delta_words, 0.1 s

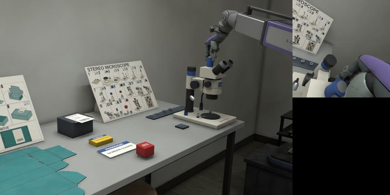R 330 204 1648, 0 100 -2, -40 2 92, 28, tips 15 25 122, 24 68 124, 6 69 123, -8 30 76, -18 32 67. Base. Camera 530, 1 24 97, 100 -3 0

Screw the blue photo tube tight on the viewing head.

R right 0 cw 31 close 15t501506499i499494499m500497499r500499496l501499497 B500500500
